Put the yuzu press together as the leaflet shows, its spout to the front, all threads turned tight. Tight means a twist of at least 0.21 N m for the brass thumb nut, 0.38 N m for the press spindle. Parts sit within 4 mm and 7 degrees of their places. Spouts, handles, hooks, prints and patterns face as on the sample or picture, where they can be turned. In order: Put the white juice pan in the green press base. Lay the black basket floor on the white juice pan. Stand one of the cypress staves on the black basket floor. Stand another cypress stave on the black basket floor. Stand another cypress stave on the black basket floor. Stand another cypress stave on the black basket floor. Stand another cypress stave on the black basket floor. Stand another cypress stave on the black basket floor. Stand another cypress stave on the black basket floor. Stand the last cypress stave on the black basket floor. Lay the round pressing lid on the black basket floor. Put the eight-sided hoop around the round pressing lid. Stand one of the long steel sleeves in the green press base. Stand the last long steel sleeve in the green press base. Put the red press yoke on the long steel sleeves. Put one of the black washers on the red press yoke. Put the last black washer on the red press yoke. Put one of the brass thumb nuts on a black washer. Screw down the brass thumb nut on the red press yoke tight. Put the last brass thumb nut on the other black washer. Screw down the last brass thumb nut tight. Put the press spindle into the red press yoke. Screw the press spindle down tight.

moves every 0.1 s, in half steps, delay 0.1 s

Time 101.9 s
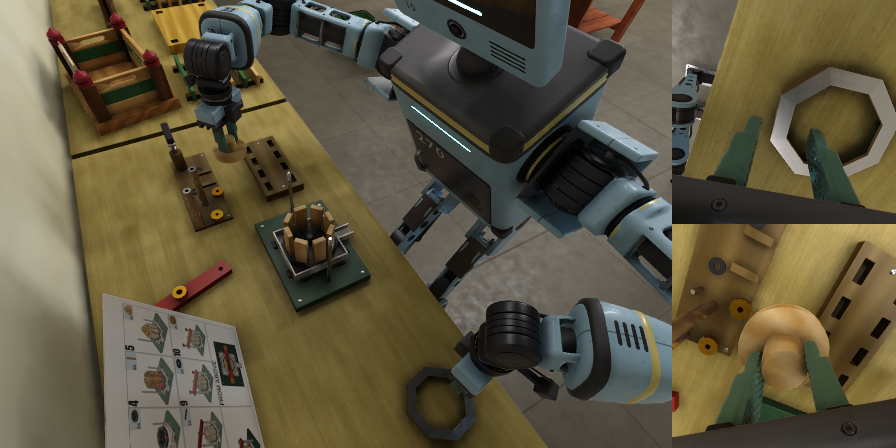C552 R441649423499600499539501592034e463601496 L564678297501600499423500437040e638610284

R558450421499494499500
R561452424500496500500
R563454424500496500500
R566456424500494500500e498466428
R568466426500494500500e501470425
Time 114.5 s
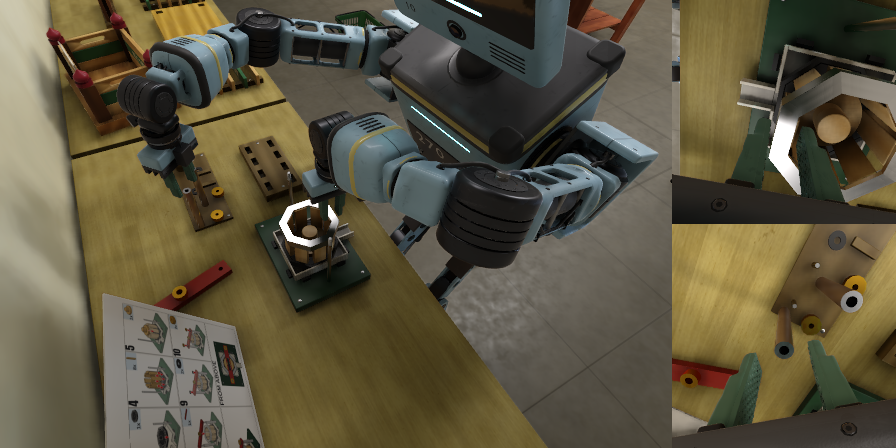C552 R420650391500600499537501593042e459601458 L501660378499600499411499454024e546585319

R500542500 L529472467
R500542500 L554484447e554480447
R500534500 L570490429e570484435
R500522500500500500460 L576494423e580492431
R500512500500500500460 L579496421e589498431
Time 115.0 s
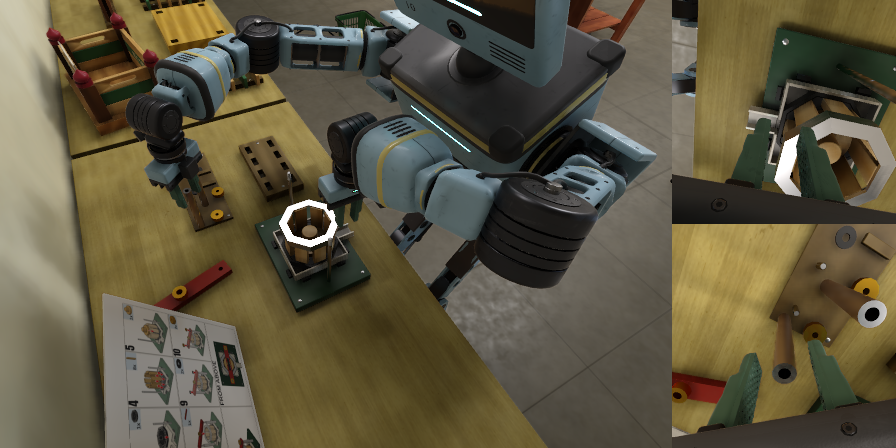C552 R420660391500600499537501593042e459606458 L513654365499600499411499454024e561580304

R500502500500500500461 L579496421e594506434
L578494419e601506441
L578496419500500497500
L576496421
L578496422
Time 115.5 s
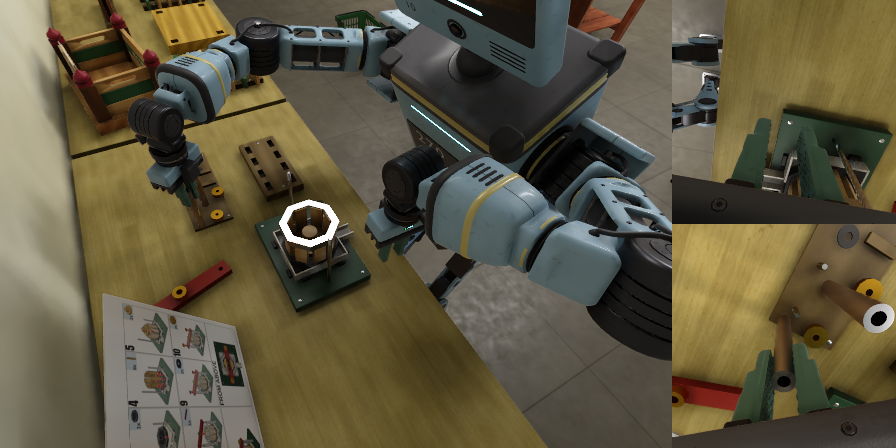C552 R420661391500600499537501593017e459606458 L534652344500600500411500454024e590583288

L578496422e623530470
L575496425
L559496440
L540496458e564538492
L518498478e528526495
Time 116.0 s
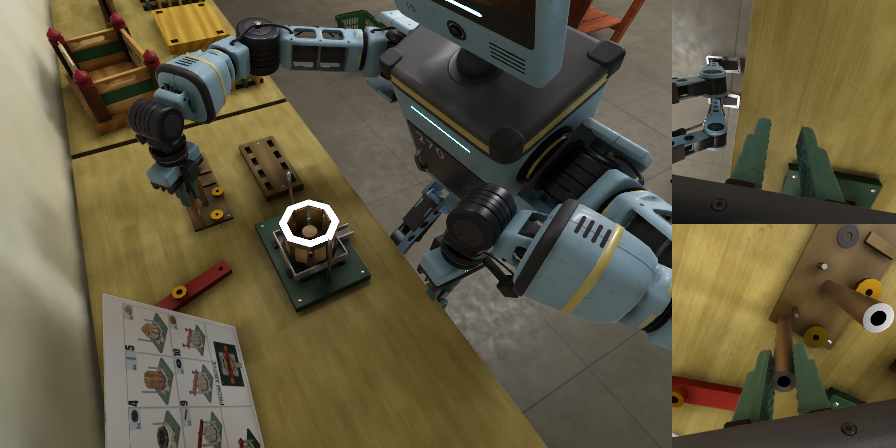C552 R420661391500600499537501593017e459606458 L552652326500600500411500454024e615591283

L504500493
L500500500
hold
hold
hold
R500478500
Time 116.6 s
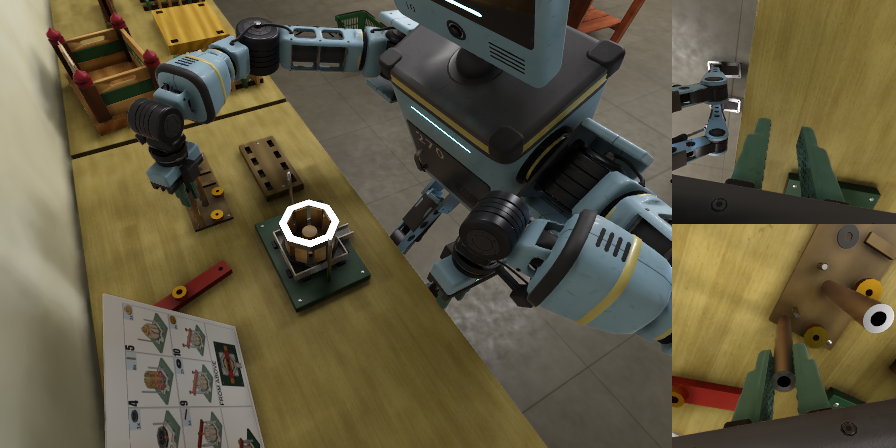C552 R420661391500600499537501593017e459606458 L554651324500600500411500454024e619594282

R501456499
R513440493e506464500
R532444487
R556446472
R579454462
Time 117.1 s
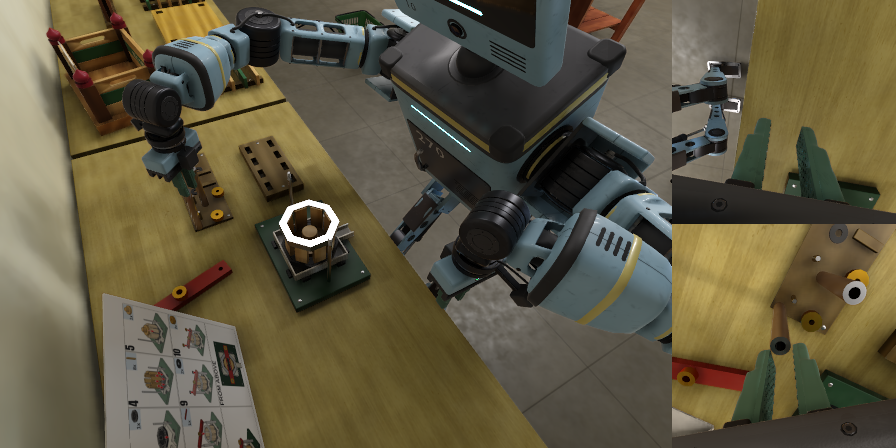C552 R423650389500600498537502593017e460600458 L554651324500600500411500454024e619594282

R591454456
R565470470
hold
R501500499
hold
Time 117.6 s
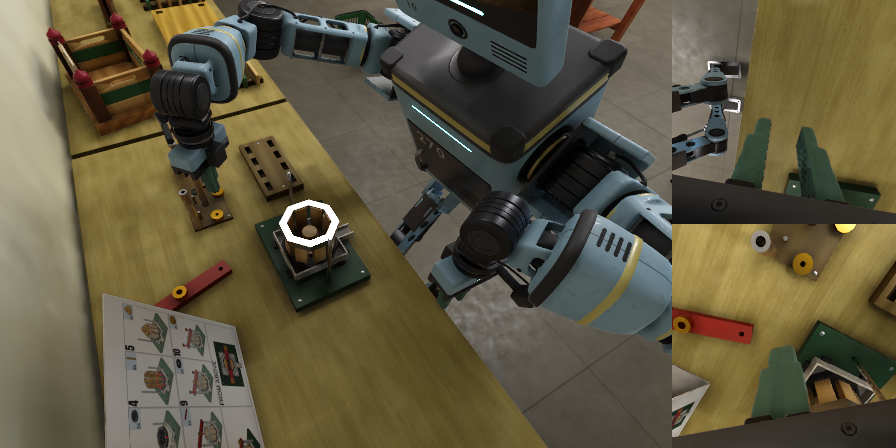C552 R440641381500600499537501593000e461595456 L554651324500600500411500454024e618594282

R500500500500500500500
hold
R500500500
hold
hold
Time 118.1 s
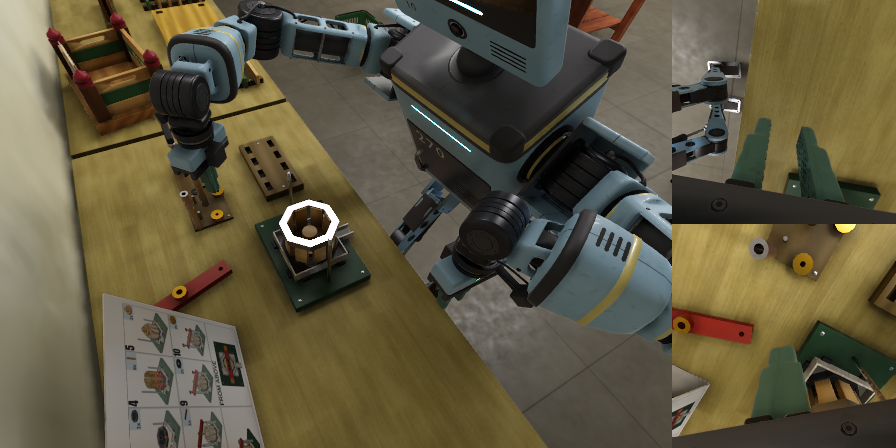C552 R440641381500600499537501593000e461595455 L554651324500600500411500454024e619594282

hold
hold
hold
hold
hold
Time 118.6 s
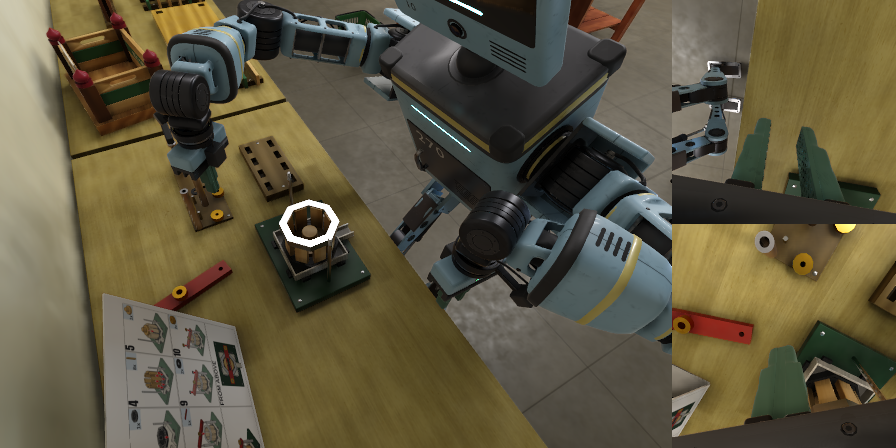C552 R440641381500600499537501593000e461595455 L554651324500600500411500454024e619594282

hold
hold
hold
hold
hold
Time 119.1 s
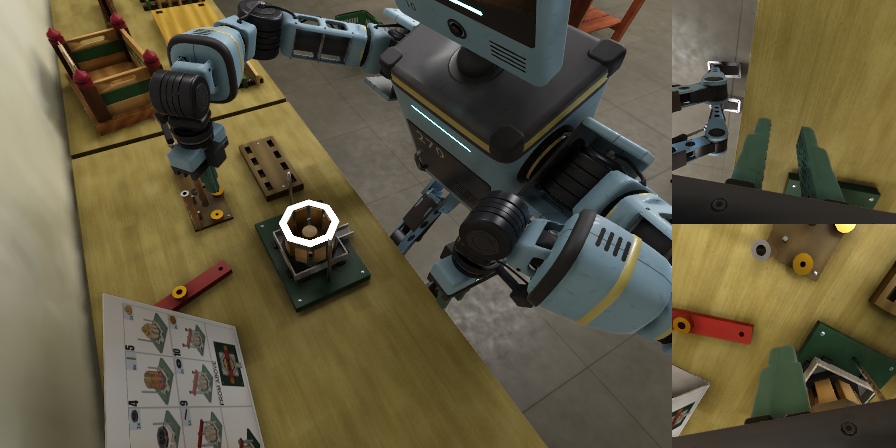C552 R440641381500600499537501593000e461595455 L554651324500600500411500454024e619594282

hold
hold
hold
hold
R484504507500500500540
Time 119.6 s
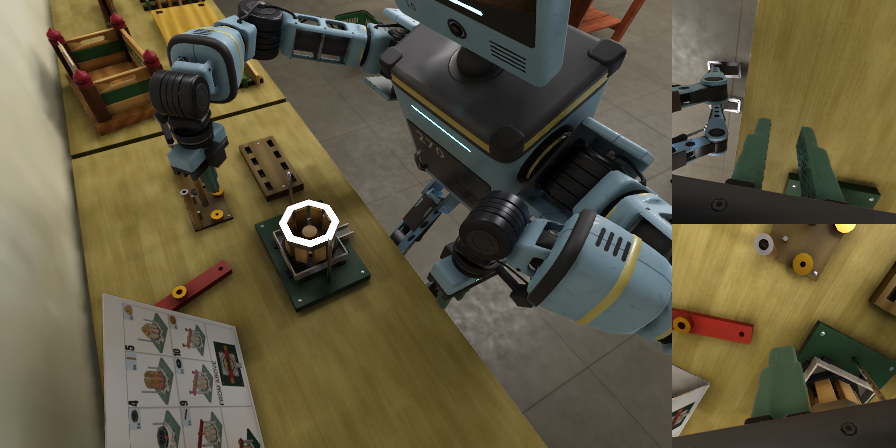C552 R440641381500600499537501593000e461595455 L554651324500600500411500454024e619594282

R466508513500500500540
R443514523500500500540
R428520529500500500527
R428522529
R441522522
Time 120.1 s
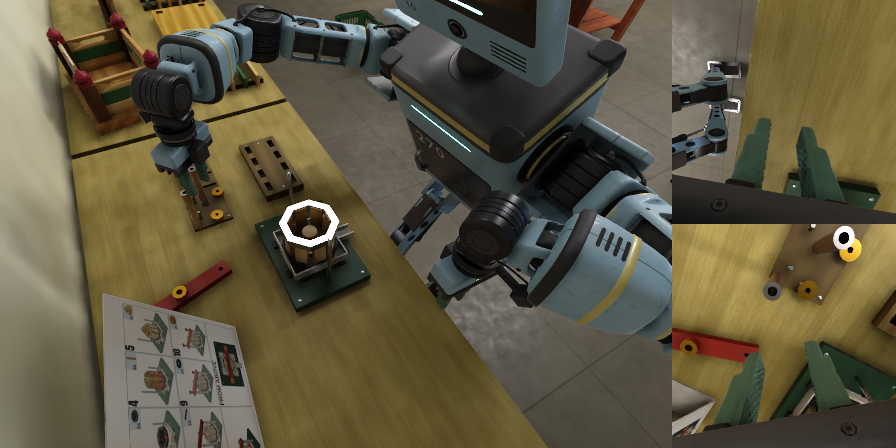C552 R429644386500600499537501593042e460598456 L554651324500600500411500454024e619594282

R464526514
R484528507
R494518503
hold
hold
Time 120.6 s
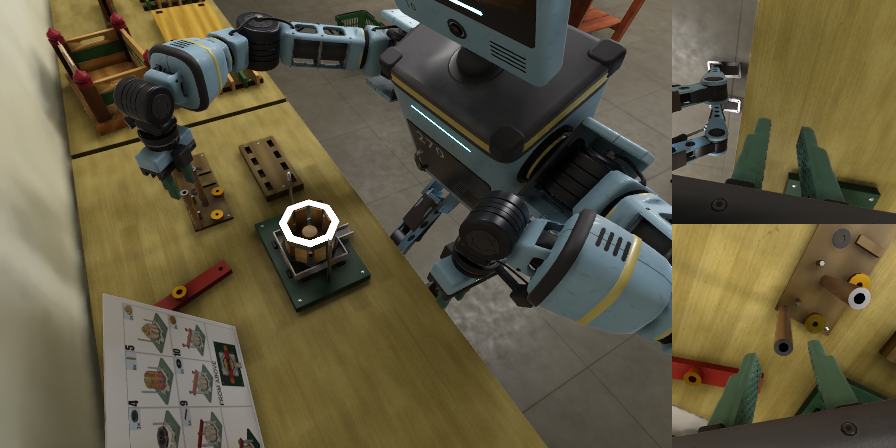C552 R420650389500600499537501593042e460602456 L554651324500600500411500454024e619594282

hold
R500500500
hold
hold
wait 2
R499516501e499500499
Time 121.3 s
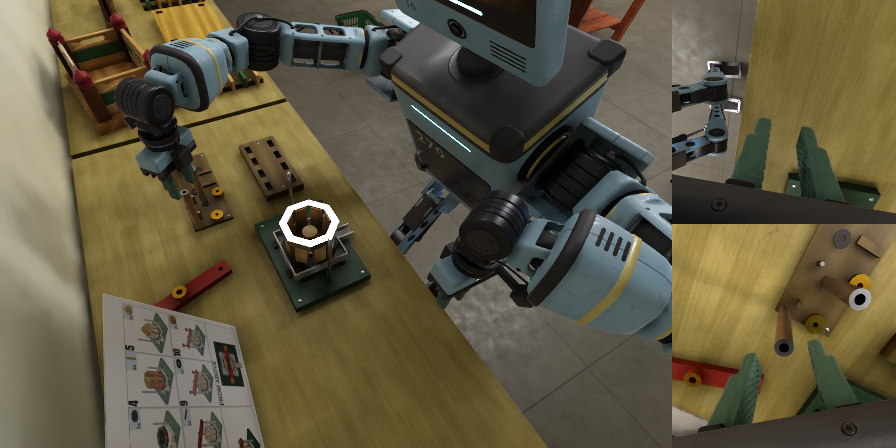C552 R420650389500600499537501593042e460602456 L554651324500600500411500454024e619594282

R497532503
R497544503
R499544501
R499534499
R500522500
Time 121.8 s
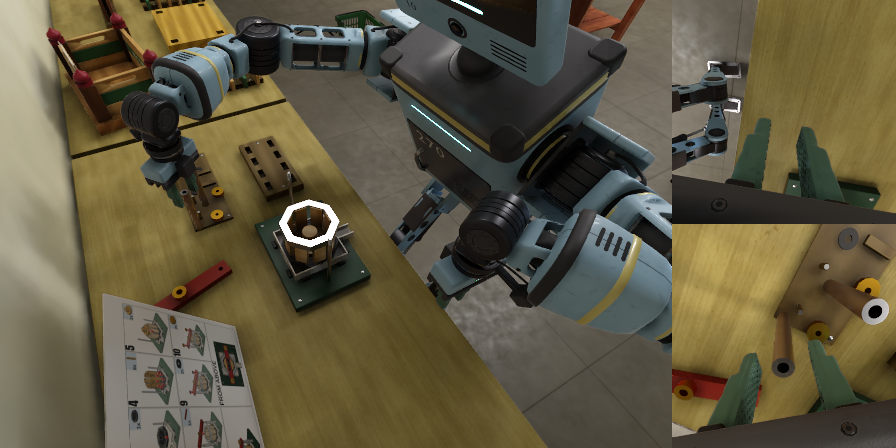C552 R419659390500600499537501593042e459606456 L554651324501600500411500454024e619594282

hold
R500504500
hold
R500500500501500501460
R500500500501500501460
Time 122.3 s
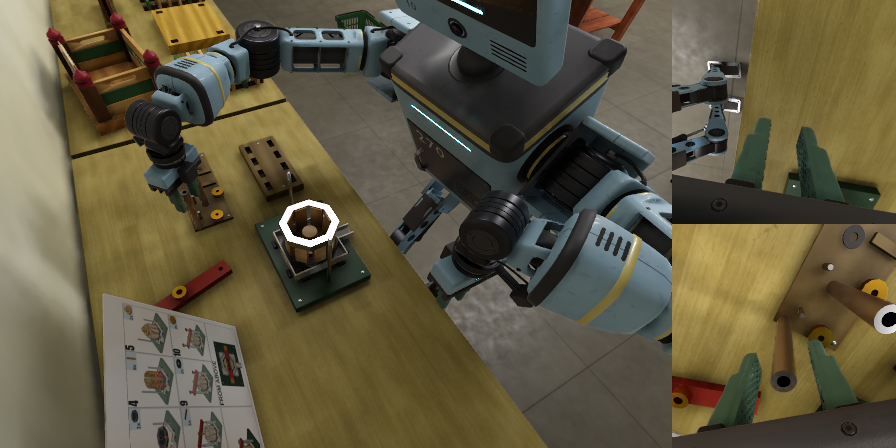C552 R419661390500600499537501593042e459607456 L554651324500600500411500454024e619594282

R500500500500500500461
R500500500
hold
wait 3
R501482499
R509462495
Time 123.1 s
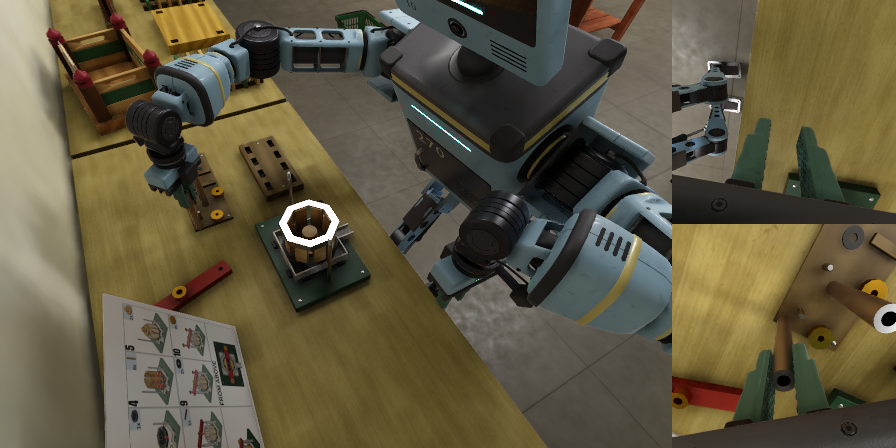C552 R419660390500600499537501593016e459606456 L554651324501600500411500454024e619594282

R533448483
R560446471e504468499
R579446465e504462496
R585448462e507468490
R585448459e509472483
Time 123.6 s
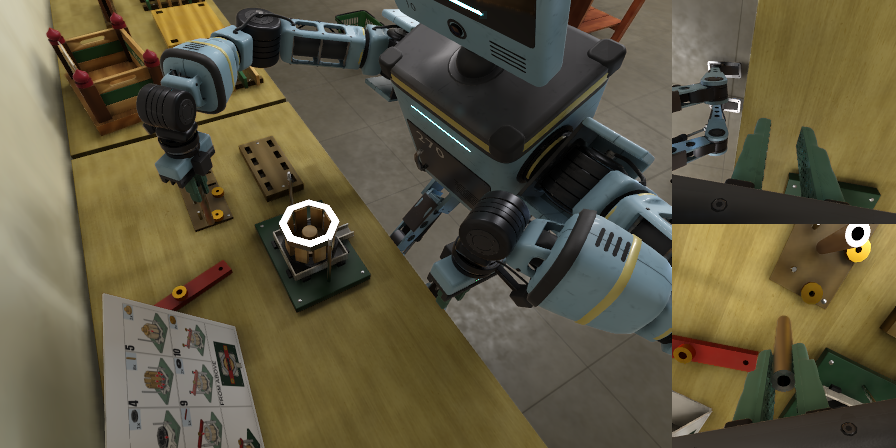C552 R435646382499600499537501593016e460598455 L554651324501600500411500454024e619594282

R585450459e511472476
R586448461500500500500e514466474
R585448462e515468469
R585448462e518466464
R585452459
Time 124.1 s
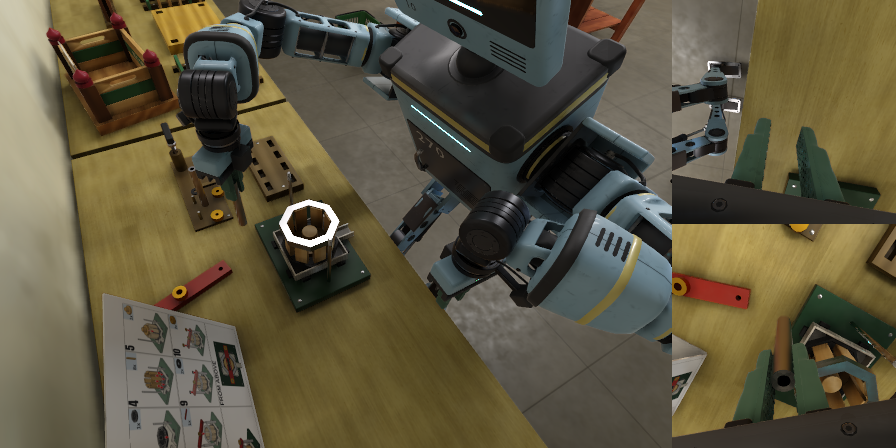C552 R456634372499600499537501593016e463592450 L554651324501600500411500454024e618594282

R585450459
R586450461
R585448459e533464456
R585450459e537464452
R585452459e540466452
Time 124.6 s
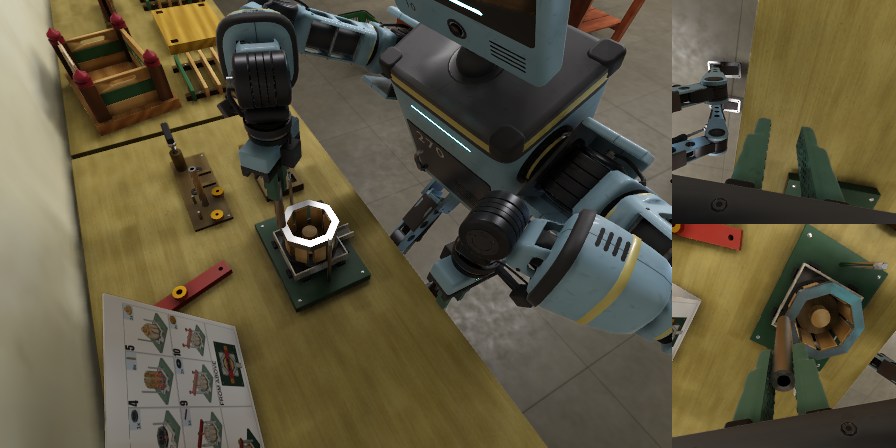C552 R481620360499600499537501593016e472581435 L554651324501600500411500454024e618594282

R583456460e543470452
R579468465e541476453
R568484470e534486460
R542502480
R519520491
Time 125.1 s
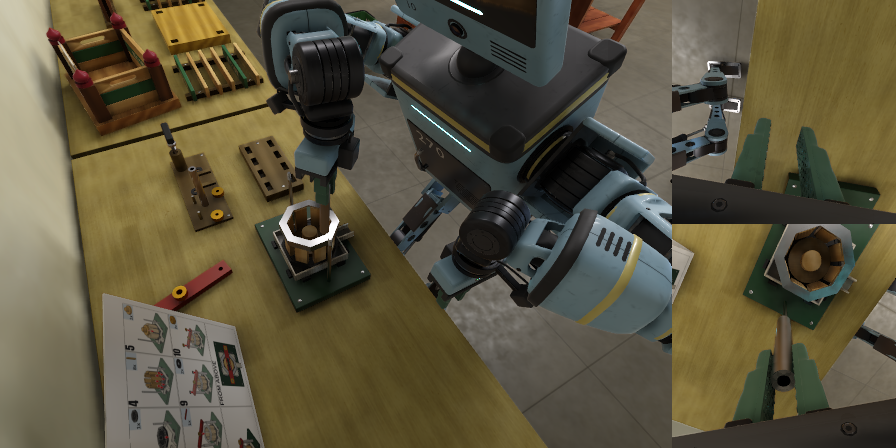C552 R499613352499600500537501593016e480576425 L554651324500600500411500454024e618594282

R506518497500500500500
hold
hold
hold
R501504501
R500508503
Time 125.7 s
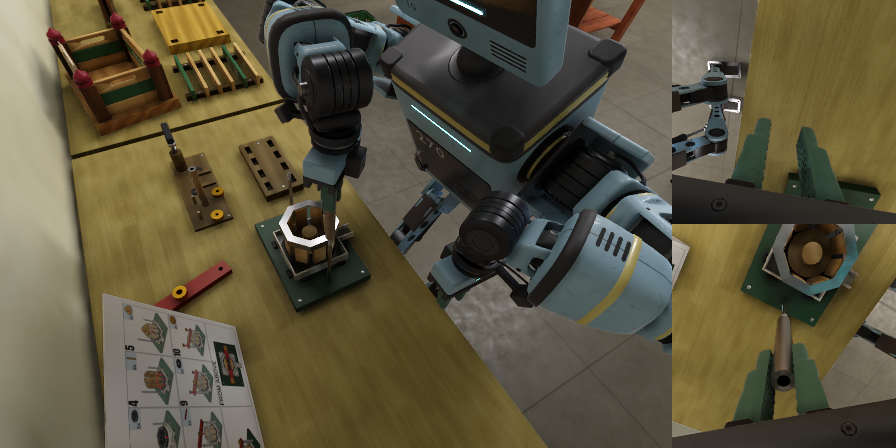C552 R501616351499600500537501593016e481577424 L554651324500600500411500454024e619594282

R499510501
R500508500
R500510500
R500510500
R500510500
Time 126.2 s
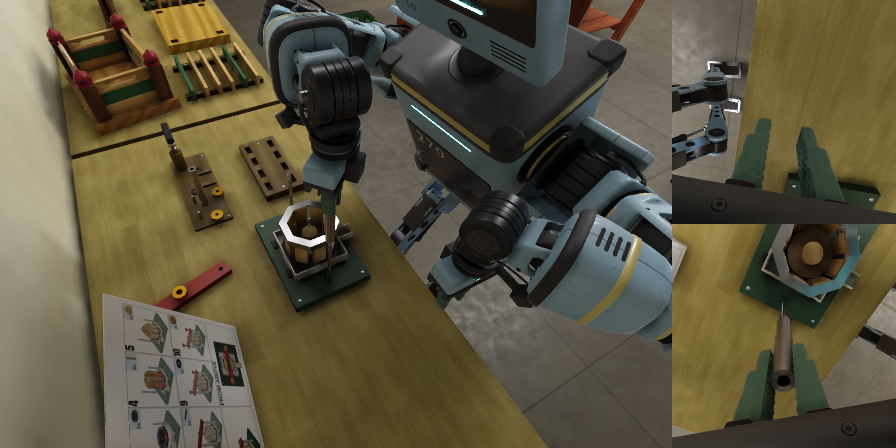C552 R501619351499600500537501593016e479579424 L554651324500600500411500454024e619594282

R501508501
R501508501
R500510500
R499510499
R500510500
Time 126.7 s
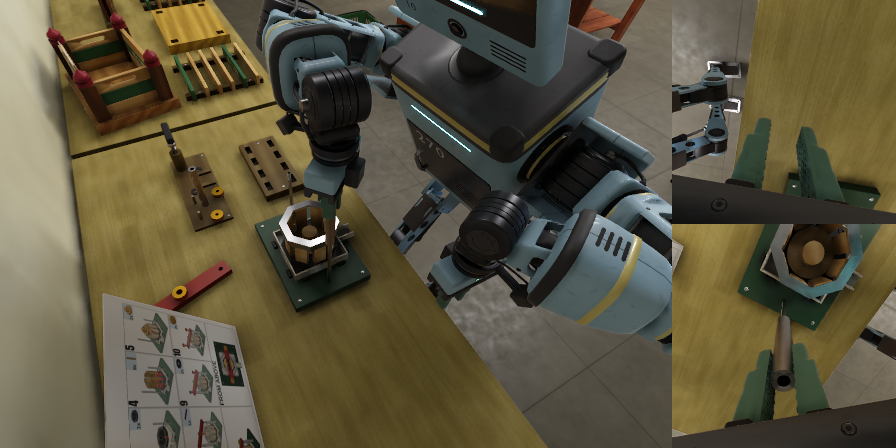C552 R501622351499600500537501593016e479580424 L554651324500600500411500454024e619594282

R500508500
R500508500
hold
hold
hold
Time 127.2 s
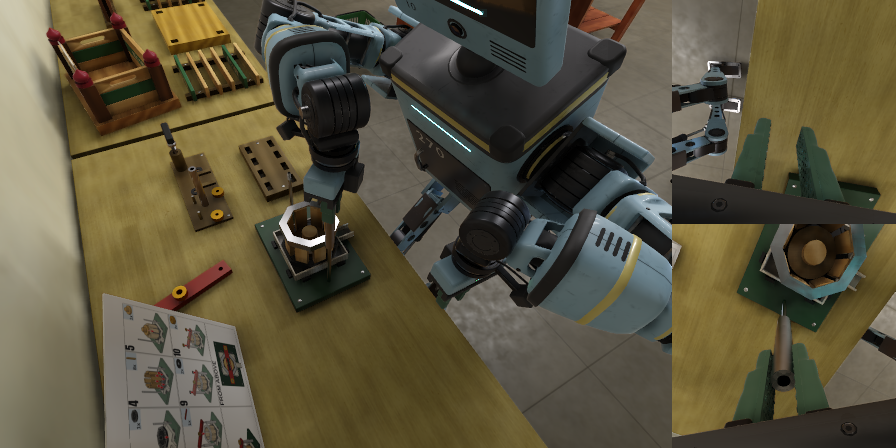C552 R501624351499600500537501593016e478581424 L554651324500600500411500454024e619594282

R501516501
R501536501e494508503
R500548500
R500550500
R500552500
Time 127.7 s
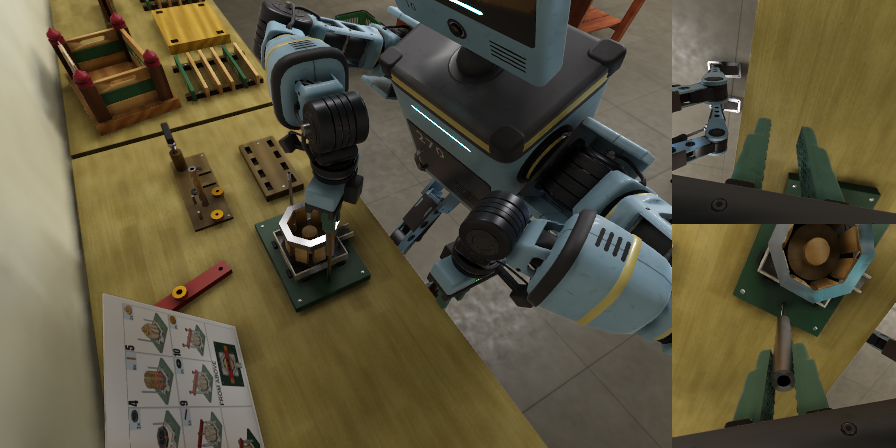C552 R501632351499600500537501593016e477583424 L554651324501600500411500454024e619594282

R500552500
R499552499
R500554500
R500552500e494518500
R500552500
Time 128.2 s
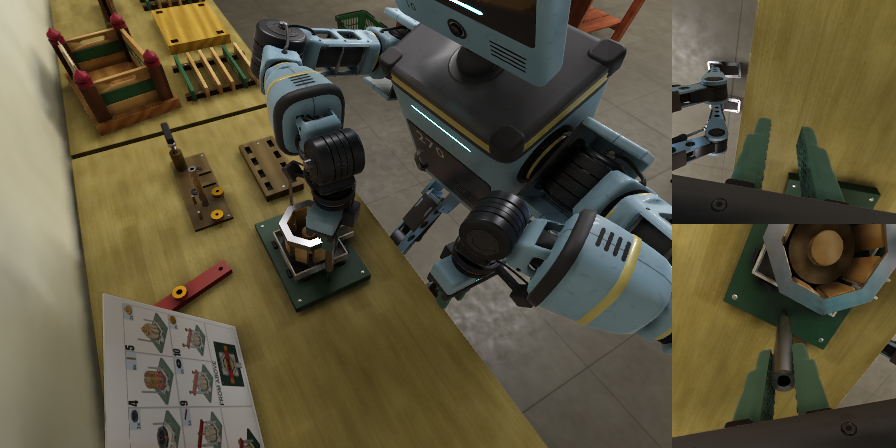C552 R501647351499600500537501593016e474591424 L554651324500600500411500454024e619594282

R500550500
R500546500
R500532500
R501522501
hold
